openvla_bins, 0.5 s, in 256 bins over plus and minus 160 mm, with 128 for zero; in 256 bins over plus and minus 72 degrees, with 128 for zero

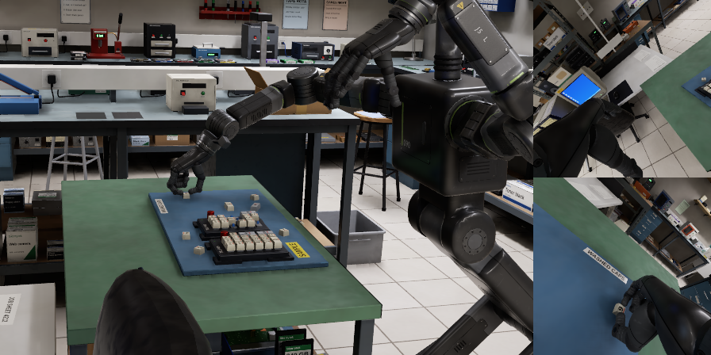R -225 51 2055, -4 97 26, -96 4 -29, 4, tips 18 32 106, 18 60 108, 6 43 72, -10 40 64, -21 39 58. L 160 -128 1230, -4 97 25, 96 -3 27, 96, tips 15 12 123, 21 -106 124, 4 -106 125, -13 -107 122, -28 -104 102. Base. Camera 589, 4 -97 -25

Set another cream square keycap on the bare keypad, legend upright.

147 123 93 127 153 134 0 128 129 128 128 127 127 128 128 124 128 128 124 128 129 126 128 128 128 128 128 128 255 128 128 128 128 128 128 128 128 128 128 128 128 128 128 128 128 128 128
